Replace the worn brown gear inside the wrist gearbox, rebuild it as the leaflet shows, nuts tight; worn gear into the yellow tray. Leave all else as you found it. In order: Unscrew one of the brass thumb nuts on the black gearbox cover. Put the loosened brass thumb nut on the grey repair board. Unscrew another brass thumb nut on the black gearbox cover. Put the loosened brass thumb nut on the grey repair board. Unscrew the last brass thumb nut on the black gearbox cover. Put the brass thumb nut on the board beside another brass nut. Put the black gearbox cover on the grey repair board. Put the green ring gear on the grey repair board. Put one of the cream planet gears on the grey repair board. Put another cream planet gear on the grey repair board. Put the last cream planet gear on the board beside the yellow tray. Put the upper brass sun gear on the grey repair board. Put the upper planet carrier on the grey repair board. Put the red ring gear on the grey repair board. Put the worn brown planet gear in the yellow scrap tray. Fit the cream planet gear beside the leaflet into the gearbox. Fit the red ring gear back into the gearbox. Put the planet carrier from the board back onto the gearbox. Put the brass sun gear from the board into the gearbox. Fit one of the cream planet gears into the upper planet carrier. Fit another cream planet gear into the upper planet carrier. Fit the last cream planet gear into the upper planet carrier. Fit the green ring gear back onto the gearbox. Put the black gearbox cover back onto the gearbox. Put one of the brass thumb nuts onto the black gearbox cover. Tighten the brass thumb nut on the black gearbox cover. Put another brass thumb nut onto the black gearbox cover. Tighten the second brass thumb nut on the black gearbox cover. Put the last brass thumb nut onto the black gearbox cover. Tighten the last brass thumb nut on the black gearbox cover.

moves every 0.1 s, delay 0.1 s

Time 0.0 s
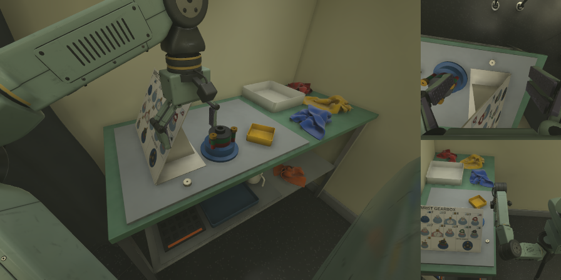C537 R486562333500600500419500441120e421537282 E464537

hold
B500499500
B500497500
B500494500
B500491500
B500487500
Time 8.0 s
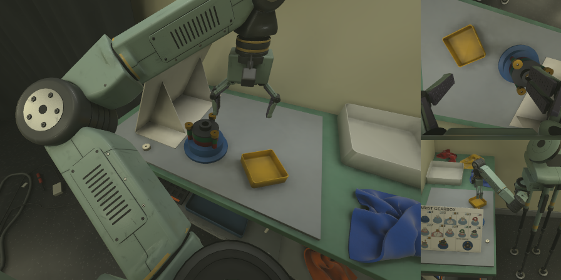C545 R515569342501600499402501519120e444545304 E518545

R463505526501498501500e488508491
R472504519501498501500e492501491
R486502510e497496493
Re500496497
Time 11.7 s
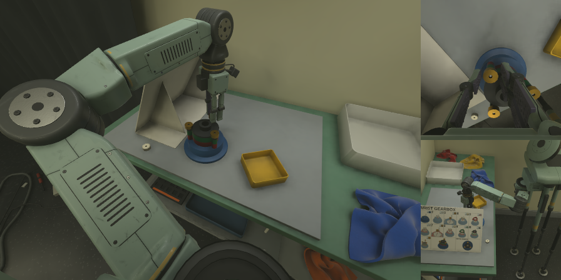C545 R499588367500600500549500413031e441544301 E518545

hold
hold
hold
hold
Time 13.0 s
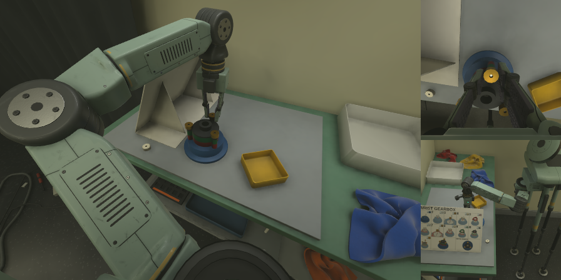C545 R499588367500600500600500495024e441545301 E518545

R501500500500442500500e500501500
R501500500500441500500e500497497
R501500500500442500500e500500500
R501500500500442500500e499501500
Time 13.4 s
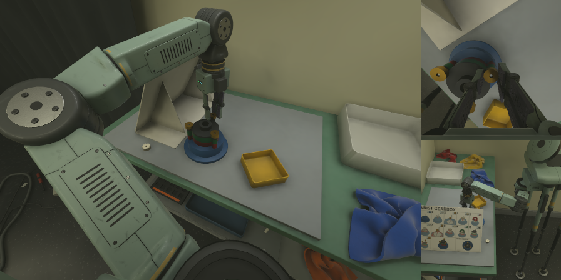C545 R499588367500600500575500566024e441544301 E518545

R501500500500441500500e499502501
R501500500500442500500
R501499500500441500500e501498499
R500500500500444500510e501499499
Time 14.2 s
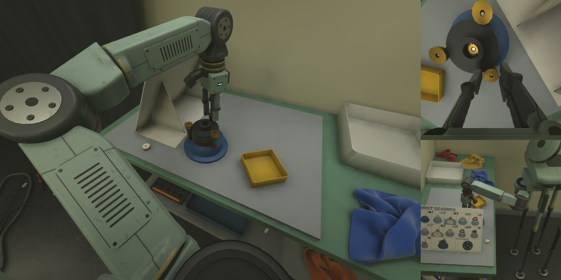C545 R499587367500600500459500591031e441542300 E518545

R500501500500556500500
R500501500500559500500
R500500500500560500500e497521510
R500500500500558500500
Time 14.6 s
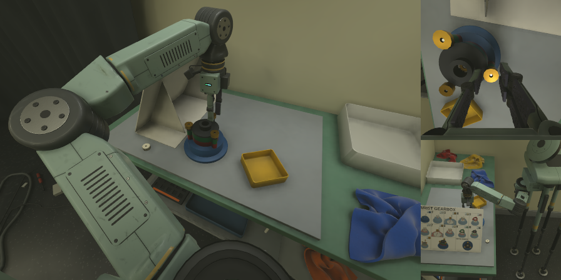C545 R499588367500600500539500592031e440549303 E518545

R500500500500559500500e500504502
R500500500500558500500
R500500500501558500500e500498499
R500501501500560500500
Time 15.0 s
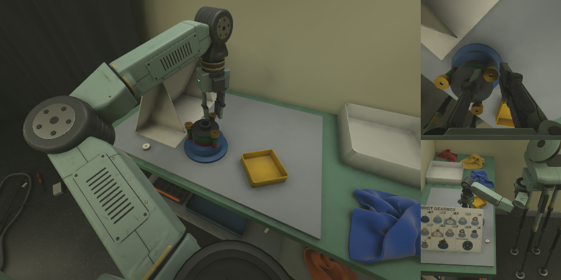C545 R499588367500600500599500517031e439553305 E518545

R499500500500558500500e500498499
R500500500500559500500e499500499
R500499500500558500500e500496498
R501500500500554500490e500498499
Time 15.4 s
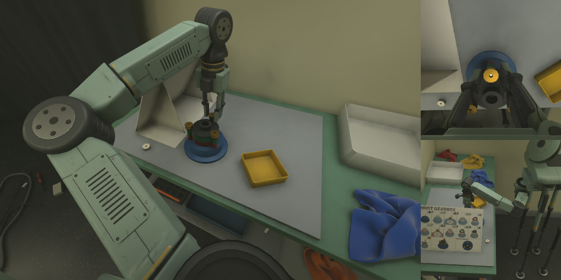C545 R499588367500600500576500435031e439553305 E518545

R500500500500537500500
R500500500500514500500
R500500500500482500500
R500500500500455500500
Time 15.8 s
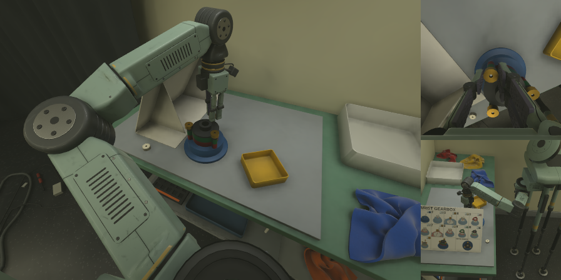C545 R499588367500600500561500421025e440552305 E518545

R500500499500443500500
R500500499500441500496
R501500499500442500500
R501500499500442500500e502493497
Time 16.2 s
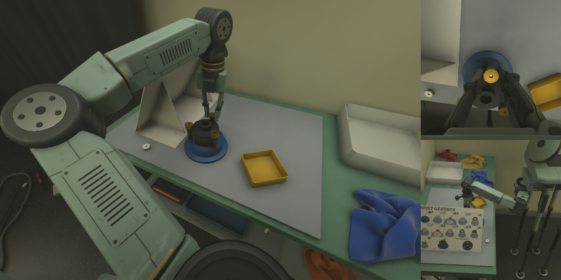C545 R499588367500600500600500495025e441544301 E518545

R501500499500441500500e500501501
R501500499500441500500e500501501
R501500500500441500500e501499500
R501500500500441499500e501499500
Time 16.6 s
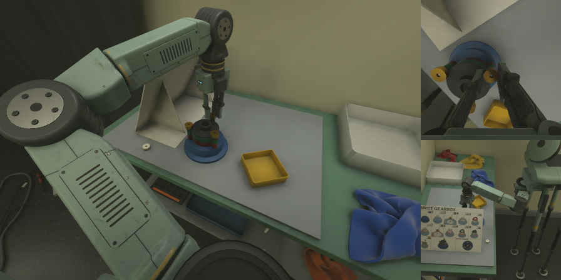C545 R499588367500600500568500574025e441544301 E518545

R501500500500441499500e499503502
R501500500500442500500e500499500
R501500500500443500500
R501500500500445500510e504489495
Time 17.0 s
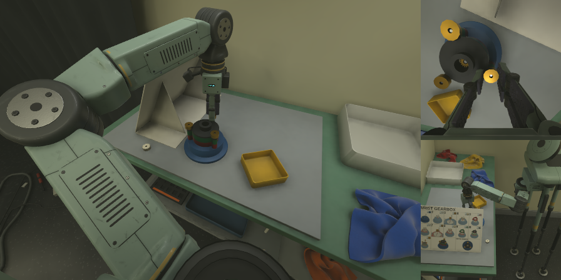C545 R499588367500600500498500600025e441544301 E518545

R501500500500462500506
R501500500500481500500
R500499500500494500500
hold
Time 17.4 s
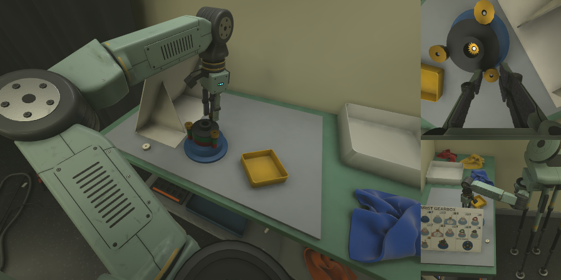C545 R499588367500600500453500588031e442540299 E518545

hold
hold
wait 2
R500501500500524500500
R500501500500549500500e494521510
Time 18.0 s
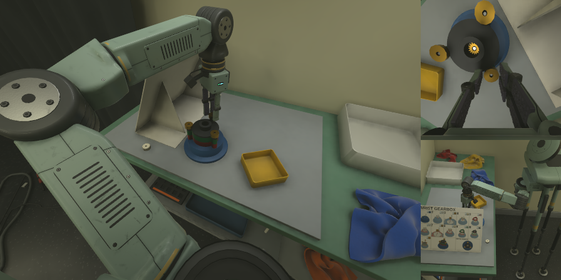C545 R499587367500600500465500594031e441541299 E518545

R500501500500559500500
R500501500500558500500
R499500500500558500500
R500500500500559500500
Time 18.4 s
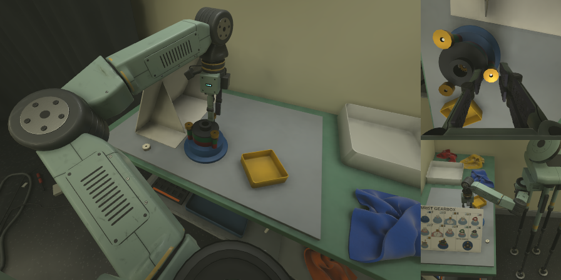C545 R499588367500600500539500592031e440549303 E518545

R500500500500558500500e500508504
R500500500500559501500e500503502
R500500500500558500500e500497499
R500501500500558500500e500499500
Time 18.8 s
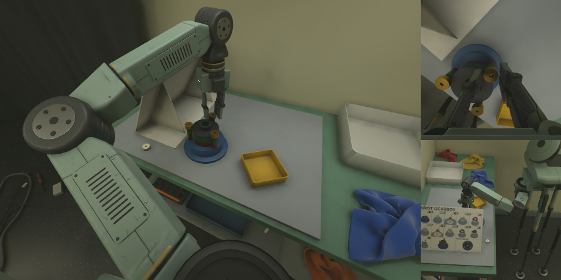C545 R499588367500600500598500518031e439553305 E518545

R500500500500559500500e500501500
R500500500500559500500e500500500
R500500500500559500500
R500500500500556500490e500498499
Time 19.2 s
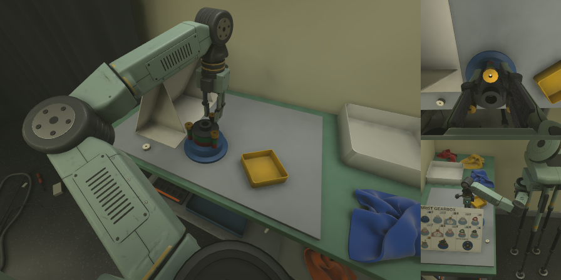C545 R499588367500600500577500436031e439554305 E518545

R500500500500538500500
R500499500500513500500
R501500500500481500500
R501500500500455500500
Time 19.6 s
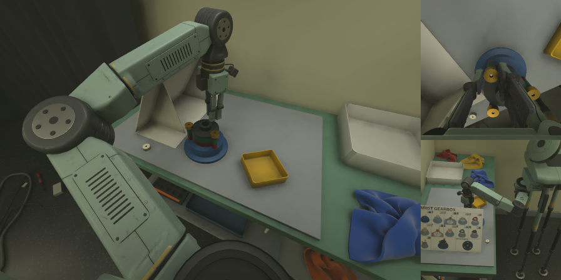C545 R499588367500600500561500421025e440552304 E518545

R501500499500443500500
R501500499500440499500
R501500499500441500500e502489494
R501500500500440500500e502492496
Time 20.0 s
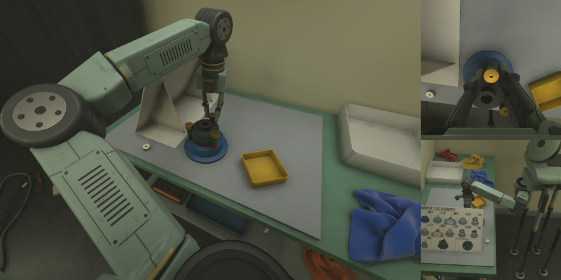C545 R499588367500600500600500495025e440545301 E518545

R501500500500442500500e501498499
R501500500500441500500e501497499
R501499500500441500500e500500500
R501499500500442500500e500499500
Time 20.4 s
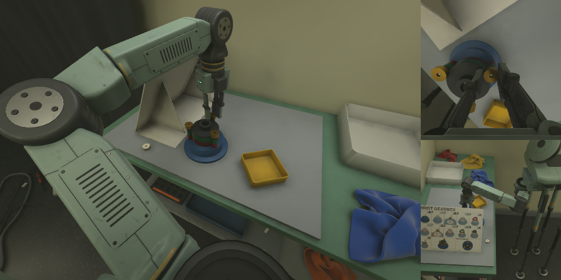C545 R499588367500600500568500574025e441544301 E518545

R501499500500442500500e500501501
R501499500500442500500e501497499
R501499501500442500500e502494498
R500499501500445500510e501496498
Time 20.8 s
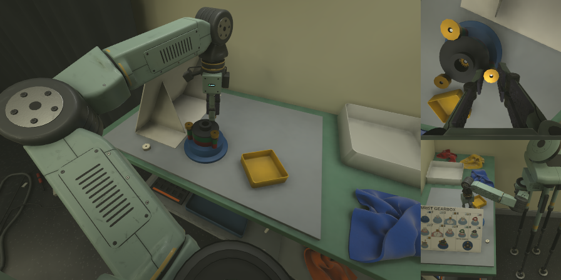C545 R499588367500600500487500599025e441543300 E518545

R500499501500462500506
R500500500500486500500
R500500499500519500500
R500500500500545500500e495518508
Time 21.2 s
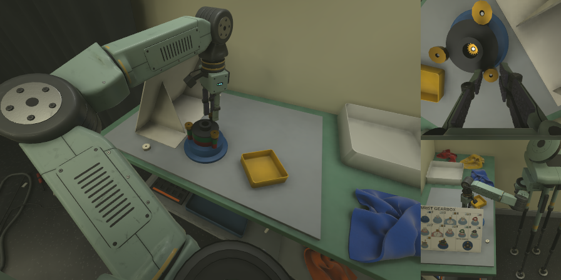C545 R499587367500600500459500591031e441542300 E518545

R500501501500556500500
R500501500500558500500
R500500499500559500500
R500500500500560500500
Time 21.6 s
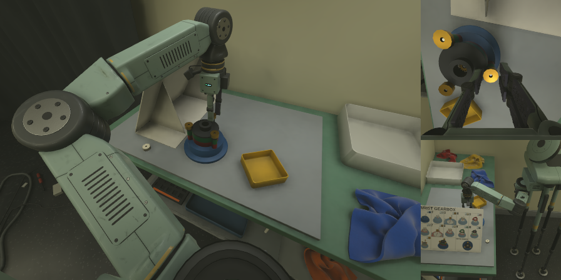C545 R499588367500600500549500587031e439552304 E518545

R500501500500559500500e500506503
R500500500500559500500e500499499
R500499500501558501500e501495498
R500500500501559500500
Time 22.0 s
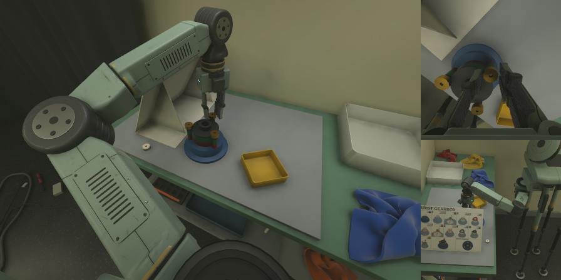C545 R499587367500600500596500528031e439553305 E518545

R500501500500558500500e500499500
R500501500500559500500
R500499500500559500500e501496499
R500500500500555500490
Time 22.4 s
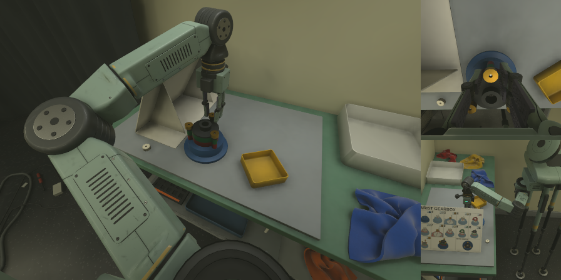C545 R499588367500600500583500445031e439554305 E518545

R499500500500538500500e500502501
R500500500500519500500
hold
hold
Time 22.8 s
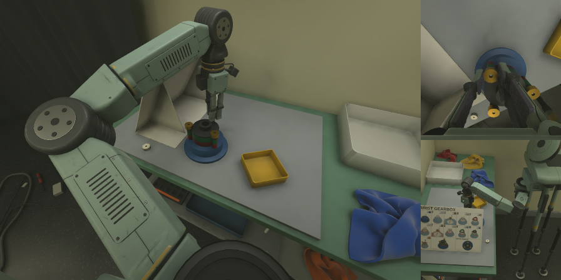C545 R499588367500600500549500413025e439554305 E518545

R500500500500500500500
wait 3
R500500500500476500500
R500500500500451500500
R500500500500442500500
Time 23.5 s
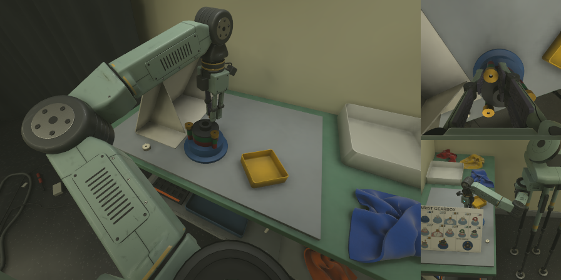C545 R499588367500600500569500427025e439553305 E518545

R500500500500442500500
R500500500500441500500
R500500500500441500500e502492497
R500500500500441500500e501497499
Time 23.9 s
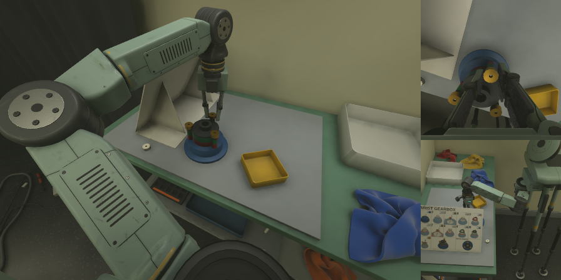C545 R499588367500600500600500506025e440545301 E518545

R500500500500441500500e501500501
R500500500500441500500e501497499
R500500500500441500500e500500500
R500500500500442500500e500502501
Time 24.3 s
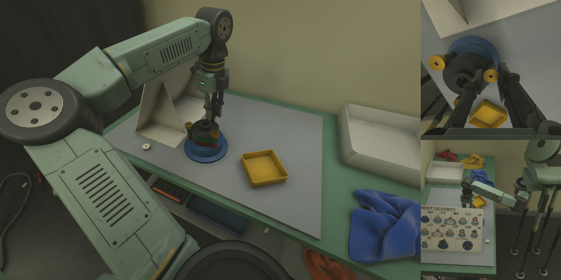C545 R499588367500600500550500586025e441544301 E518545

R500500500500441500500e500501501
R500500500500441500500
R500500500500445500510
R500500500500463500506e502493496
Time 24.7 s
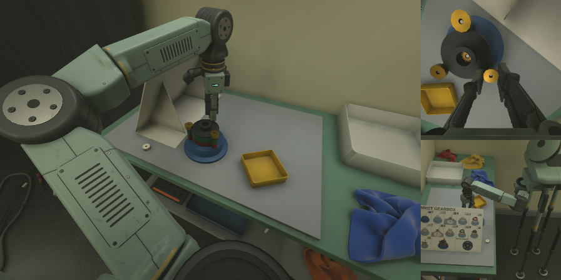C545 R499588367500600500477500597025e441543300 E518545

R500499500e498508503
R500500500500518500500e495520509
R501500500500545500500
R501500500500558500500e497516508
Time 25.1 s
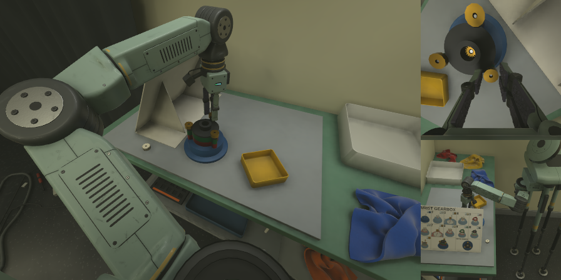C545 R499587367500600500485500599031e440546302 E518545

R500500500500559500500
R500500500500559500500
R500500500500560500500
R500501500500560500500e499509504
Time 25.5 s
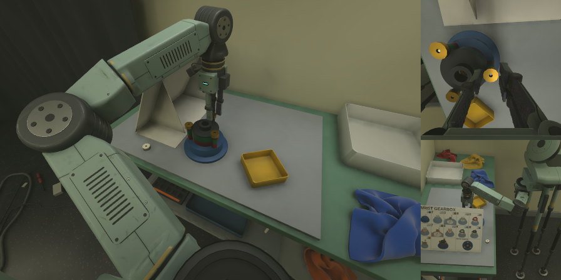C545 R499587367500600500568500574031e439553305 E518545

R500500500500558500500e500496498
R499500500500559501500
R500500500501558500500e500500500
R500501500500559500500e500499499
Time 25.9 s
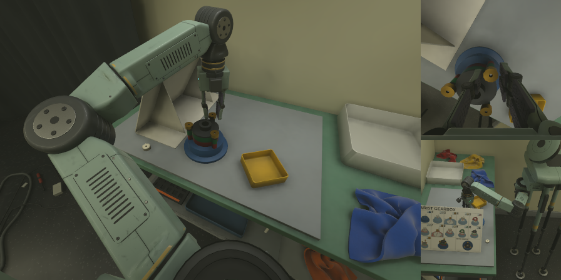C545 R499587367500600500600500496031e439553305 E518545

R499500500500559500500e500497498
R500500500500558500500e500499500
R500500500500555500490
R501500500500538500500e500504502
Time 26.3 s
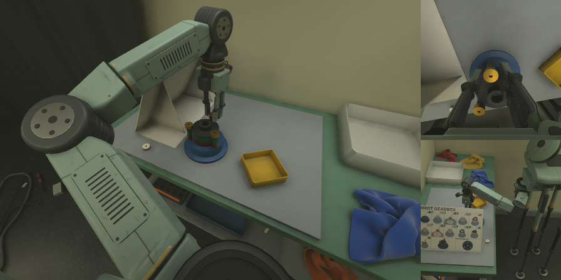C545 R499587367500600500561500421029e439554305 E518545

R500500500500513500500
R501500499500481500500e501488495
R501500499500455500500
R501500499500443500500
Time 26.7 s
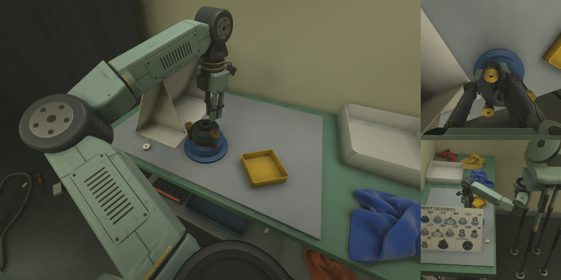C545 R499588367500600500575500434025e440550303 E518545

R501500500500440500500
R501500500500439500500e504483492
R501500500500441500500e501496498
R501500500500440500500e500500500
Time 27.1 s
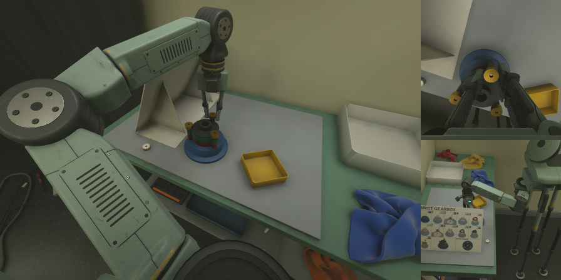C545 R499587367500600500599500516025e441544301 E518545

R501500500500440500500e500501500
R501500500500441500500e501498499
R501500500500442500500e499502501
R501500500500441500500e500498499
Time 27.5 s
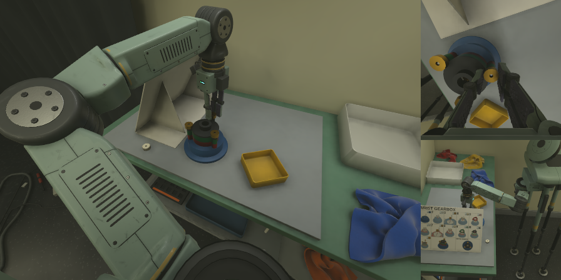C545 R499587367500600500551500586025e441544301 E518545

R501500500500441500500e500500500
R500500501500442500500e501497498
R500500501500444500510
R500500500500462500506
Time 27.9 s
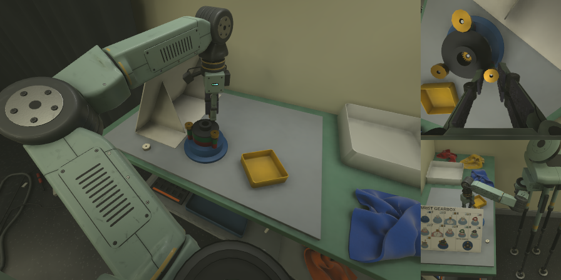C545 R499587367500600500468500595026e441542300 E518545

R500499500500482500500
R500500500500495500500
hold
R500500500
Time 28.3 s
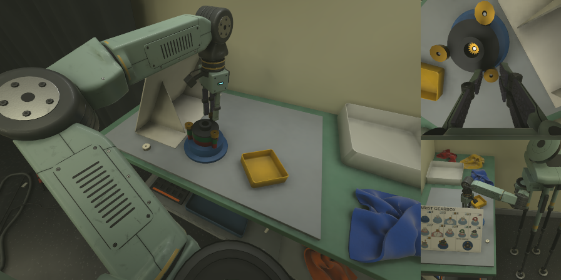C545 R499587367500600500453500588031e442540299 E518545

hold
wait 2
R500500500500524500500
R500500500500548500500e494520509
R500500500500559500500
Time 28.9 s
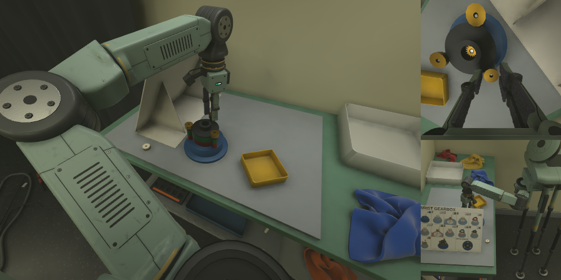C545 R499587367500600500486500599031e441544301 E518545

R500501500500559500500
R500500500500558500500
R500500500500558500500
R500500500501558500500e499508504
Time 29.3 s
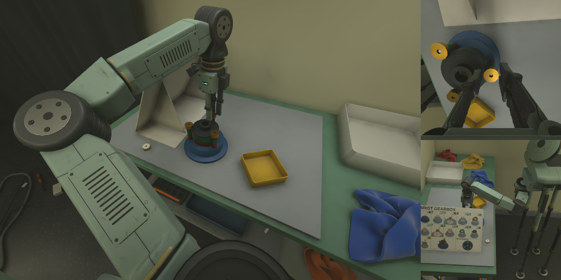C545 R499587367500600500567500575031e440552304 E518545

R500501500500559500500e500504502
R500500500500559500500e500501501
R500500500500559500500e500500500
R500500500500559500500
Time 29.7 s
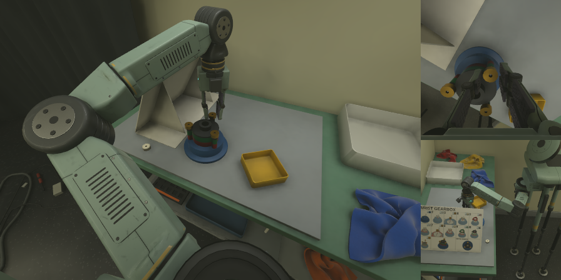C545 R499587367500600500600500506031e439553305 E518545

R500500500500558500500e500499499
R500501500500558500500e500498499
R500500500500554500490e500495497
R500500500500536500500
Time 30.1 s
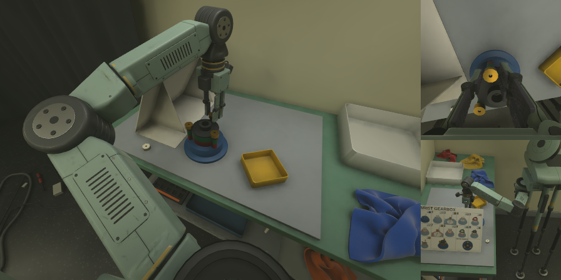C545 R499587367500600500561500421031e440552305 E518545

hold
R500500500500482500500
R501499500500455500500
R501499500500444500500
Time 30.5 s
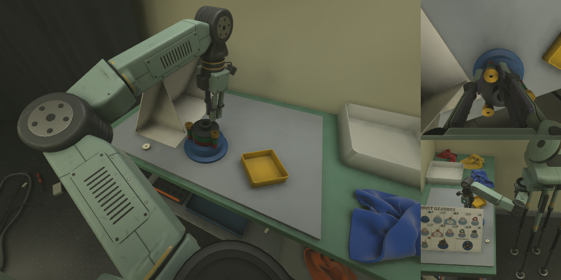C545 R499587367500600500576500435025e440549303 E518545

R501499500500441500500
R501499500500441500500e502488494
R501499500501442500500e501494497
R501499500501441500500e499501500
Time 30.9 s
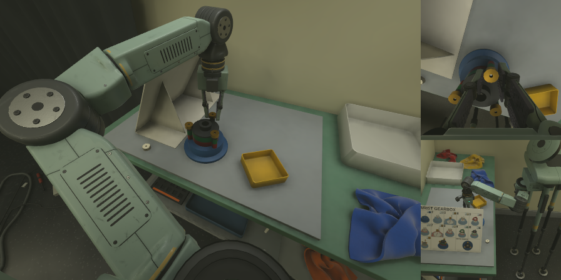C545 R499587367500600500599500516025e441544301 E518545

R501499500500441500500e500498499
R501499500500443500500e500500500
R501499500500441500500e500501500
R500499500500441500500e500502501
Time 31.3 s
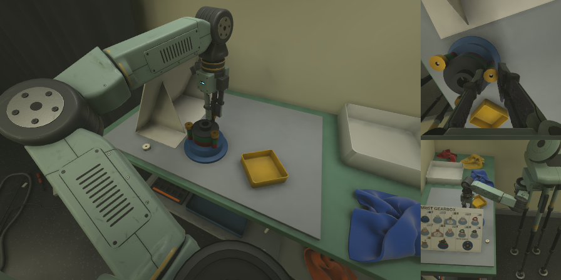C545 R499587367500600500550500587025e441544301 E518545

R500499500500442500500
R500499500500442500500e500498499
R500499500500444500510
R500499500500463500506e501495498
